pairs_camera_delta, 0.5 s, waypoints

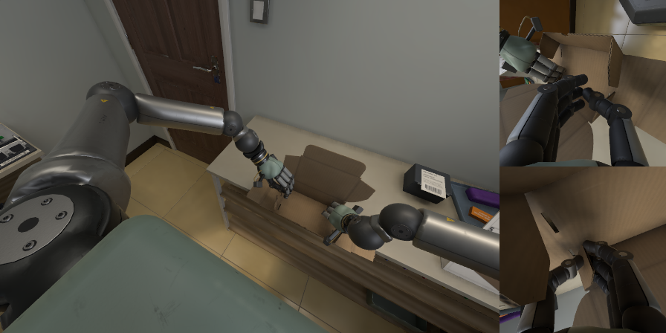R 312 175 658, 15 8 99, -76 -63 17, 0, tips 0 -6 141, 23 9 146, 0 7 147, -23 5 146. L 133 86 649, 61 72 32, -62 19 76, 0, tips 0 8 145, 23 -2 146, 0 -6 147, -23 -2 146. Base. Head 30 50. Camera 1446, 0 -64 -77

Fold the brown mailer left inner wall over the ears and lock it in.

R: position x=+0 y=+7 z=+8 rotation rx=-0.8 ry=+0.1 rz=-0.2 thumb thumb_x=+0 thumb_y=+23 thumb_z=-14 index index_x=+0 index_y=-18 index_z=-8 middle middle_x=+0 middle_y=-19 middle_z=-9 ring ring_x=+0 ring_y=-17 ring_z=-8 | L: position x=-53 y=-18 z=+6 rotation rx=+2.1 ry=+1.1 rz=-0.9 grip=+40 thumb thumb_x=+0 thumb_y=+24 thumb_z=+1 index index_x=+0 index_y=-24 index_z=+1 middle middle_x=+0 middle_y=-22 middle_z=-1 ring ring_x=+0 ring_y=-25 ring_z=+1 | base forward=+0 left=+0 turn_left=+0.0
